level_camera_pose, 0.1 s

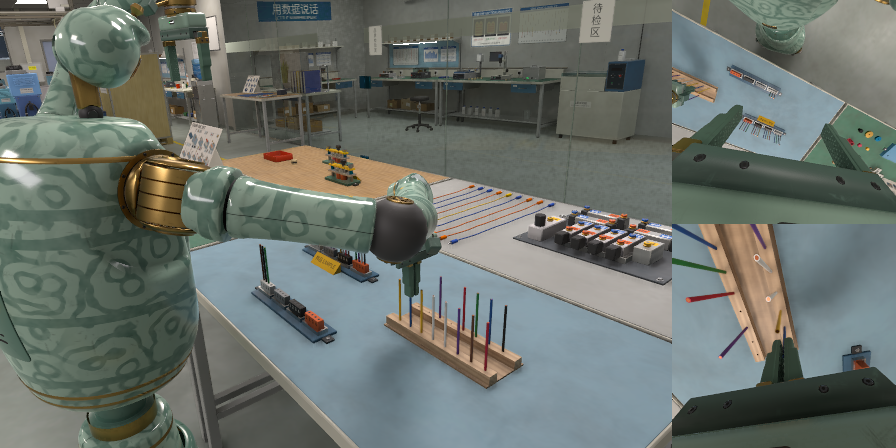R 134 491 930, 1 100 0, -82 1 -58, 4. L -318 36 1103, 0 100 0, -75 0 66, 110. Base. Camera 1405, -2 34 94, 100 6 0
R533623483501600500418501442004 L420509526500600500425500566110 B500500500

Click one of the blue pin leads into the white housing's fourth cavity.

R533620483501600500418501442000
